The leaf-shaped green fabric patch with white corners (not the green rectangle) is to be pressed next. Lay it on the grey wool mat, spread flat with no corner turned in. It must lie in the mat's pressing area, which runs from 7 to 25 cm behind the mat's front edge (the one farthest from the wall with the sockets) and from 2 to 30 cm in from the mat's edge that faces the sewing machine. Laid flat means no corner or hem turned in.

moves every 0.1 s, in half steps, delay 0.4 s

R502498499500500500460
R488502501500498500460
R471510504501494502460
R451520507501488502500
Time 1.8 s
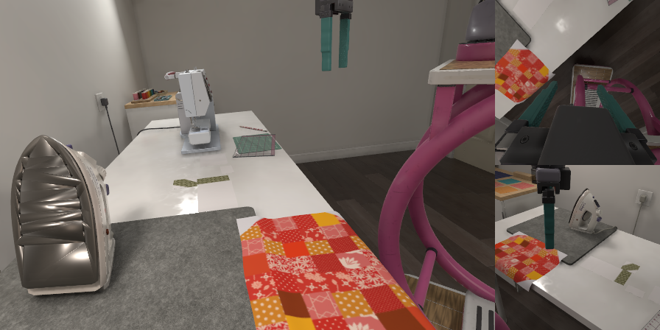C521 R549510411500600500562500579080e605367417

R436526511500484503469
R423532513501482504500
R412536513501480504500
R407540514501478504500
R407542514501478504500
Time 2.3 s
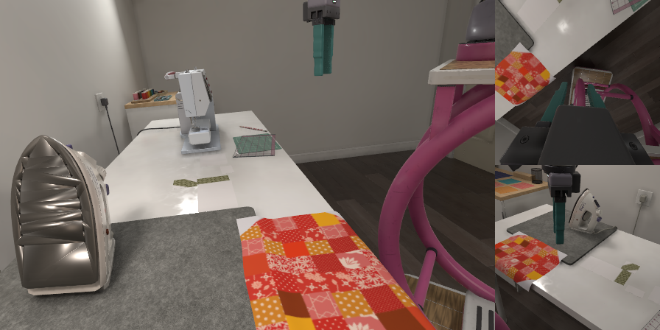C521 R539514412499600500555500583034e596372418

R409542513501476504500
R408544516501476504500
R409544513502478506500
R410546512502478506500
R412548513501478504500
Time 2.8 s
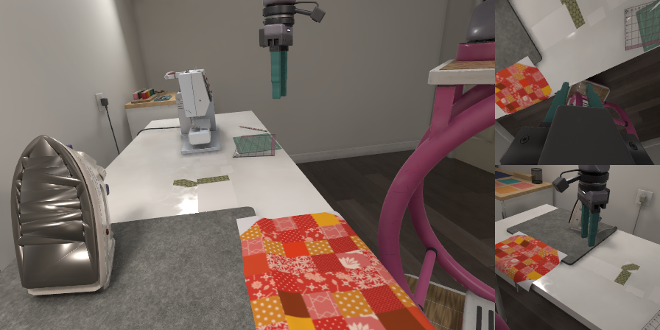C521 R514526416496600500537501593034e576386422

R411548516501478504500
R413550512501478504500
R413552512501478504500
R414554514502478506500
R418556512502478506500
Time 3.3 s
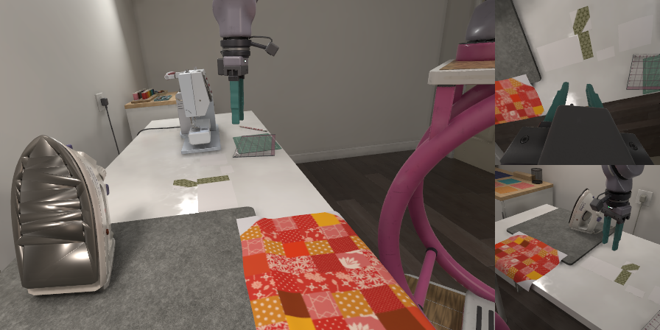C521 R488540420493600500516501599034e560406427

R419560510501478504500
R422564511501478504500
R432560511501482504500
R447554508501490504500
R462544505
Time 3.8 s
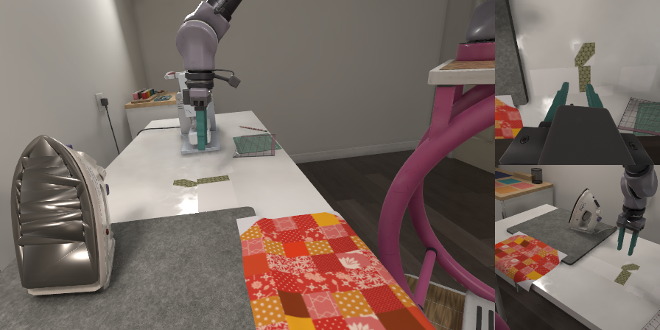C521 R465556423490600499495500600034e548432431

R474532501
R486518500
R496506501
hold
hold
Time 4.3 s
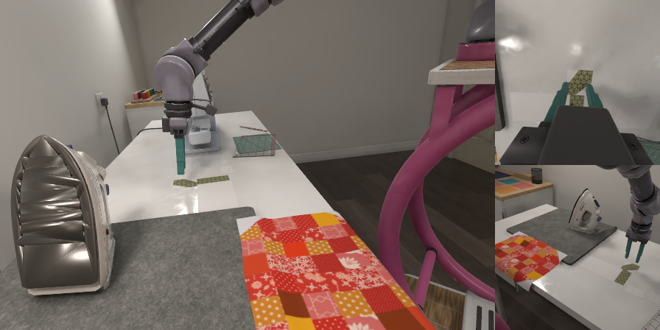C521 R451570425489599498486500599034e543458431

hold
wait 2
R503494498
hold
hold
R503500500
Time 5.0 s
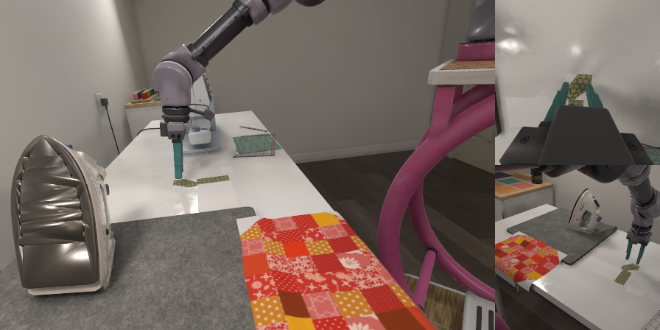C521 R450571426488599498486500599034e543460431

R502512503
R502526506
R502528503
R503520500498498501466
R502510499
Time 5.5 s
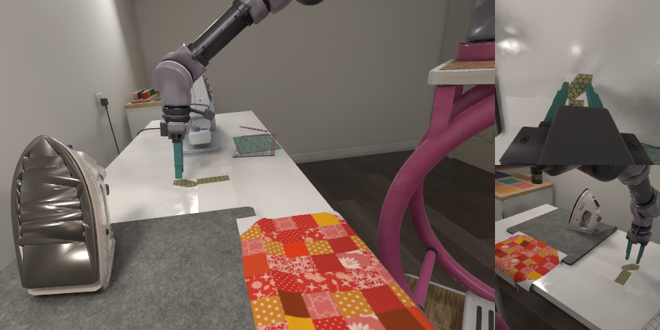C521 R451572426488599499486500599034e543460431

R500504500
hold
hold
hold
hold
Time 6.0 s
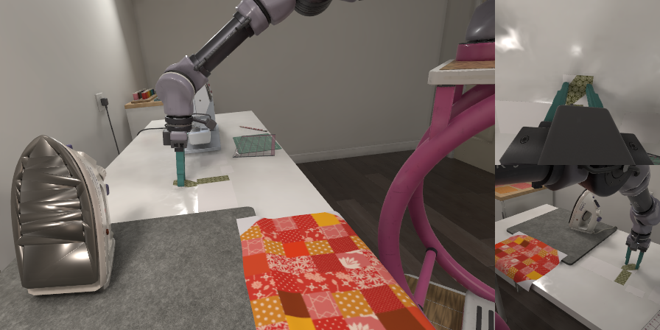C521 R450577426488599498486500599010e542465431

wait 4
R504490499
R504478499
R502464499
R502458499
R502454499
R503458500
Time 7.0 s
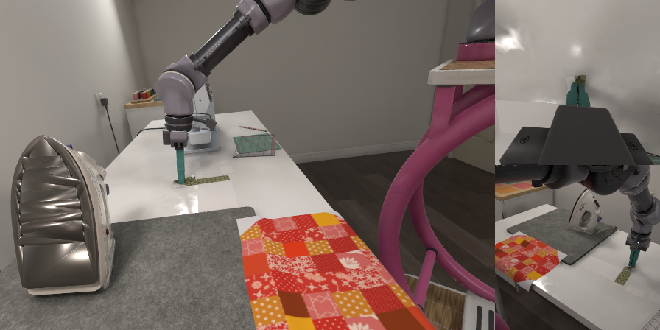C521 R451575426488599498485501599002e543463431

R503472500
hold
R502496499
hold
R502496496
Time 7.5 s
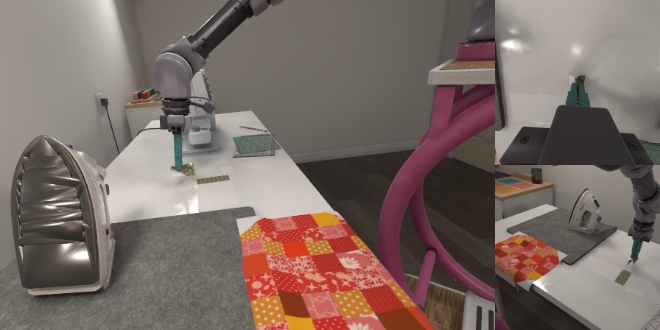C521 R451566426488599498485501599002e543454432

R507492483
R513486464
R519480443
R521480429502502499500
R522480416
R520480407
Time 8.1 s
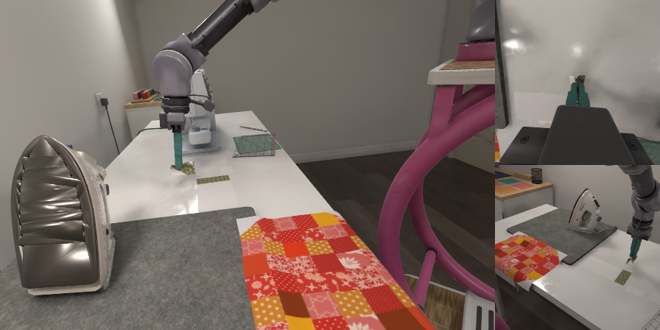C521 R452564422488599498485501599002e543452430

R521482405
R520484403
R517488402
R516492401
R516496401
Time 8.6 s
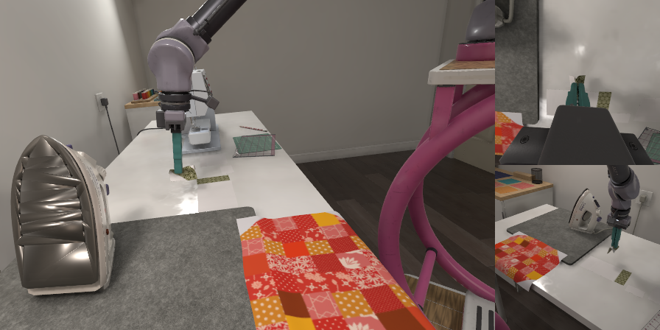C521 R457560399488599499486500599002e545444416

R516498401
R514504402
R511510404500502500500
R511520414
R511530429
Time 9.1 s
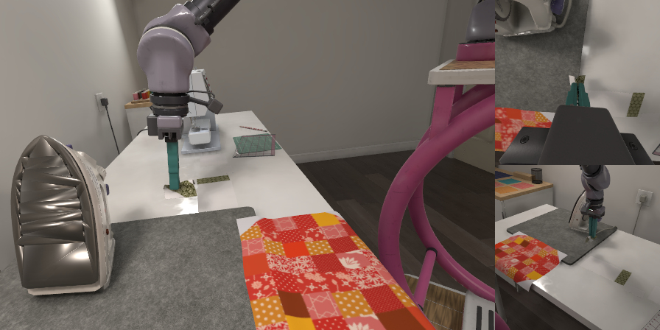C521 R461559372488599499486500599002e547444400

R508534453500500503500
R503536473
R500532490
R503528498
R503522500
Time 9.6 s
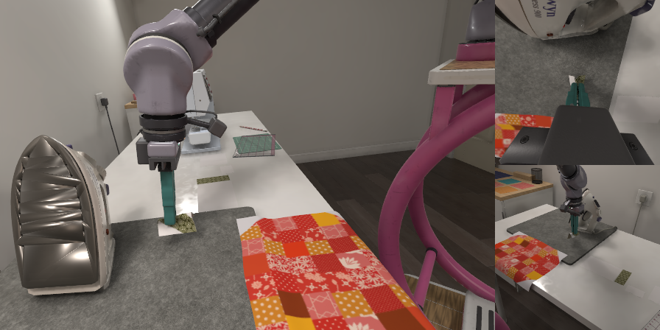C521 R464566351488599499487499599002e550456387

R503518500500500500537
R503510500
R503504500
R503504500
hold
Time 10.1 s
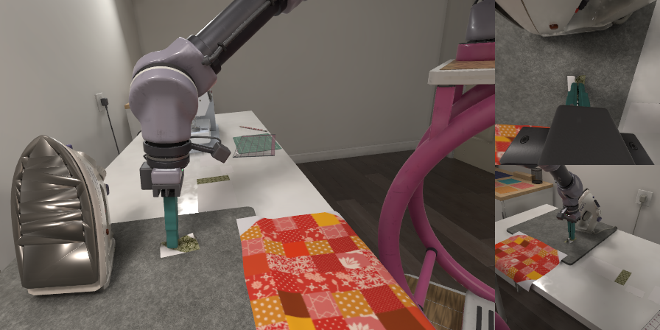C521 R464574350488599499487500599002e550464385

hold
hold
hold
hold
R504490499
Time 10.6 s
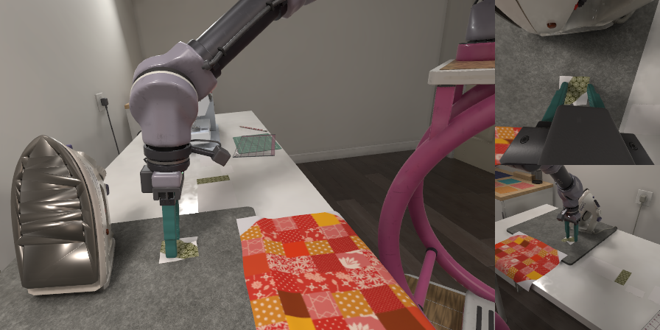C521 R464574350488599499487500599038e550464386

R504476499500500500540
R506458501500500500540
R511444502500500500540
R520428503500500500533
R530422504
R538428505
R542438504
R539450504
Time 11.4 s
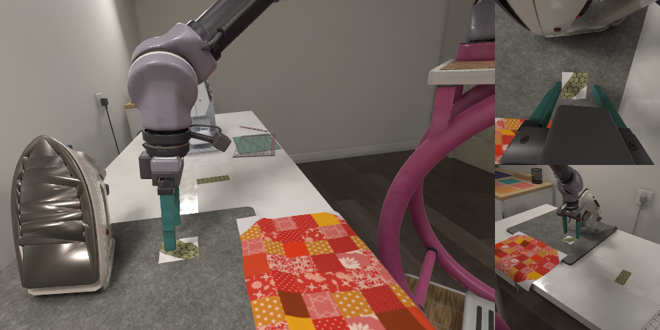C521 R466565350488599499487500599079e551451386

R533462501
R518480502
hold
R503498500
hold
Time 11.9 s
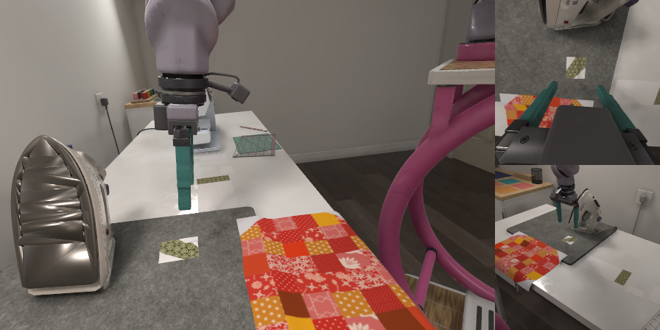C521 R475549351488599499487500599080e555430387

hold
hold
hold
hold
hold
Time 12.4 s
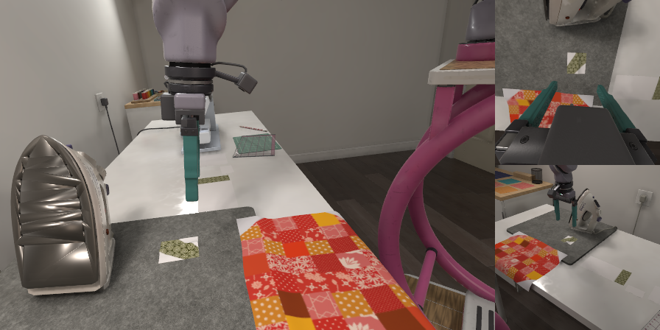C521 R476547351488599499487500599080e556429388

hold
hold
hold
hold
hold
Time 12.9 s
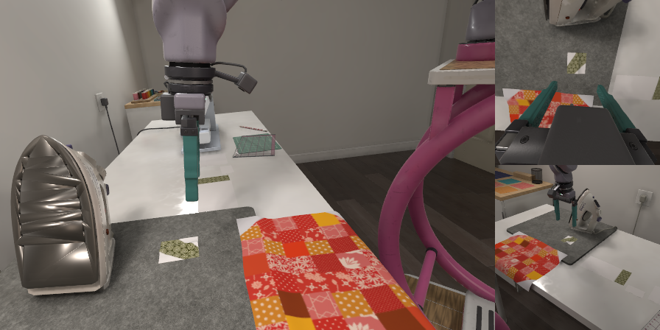C521 R476547351488599499487500599080e556429387

done
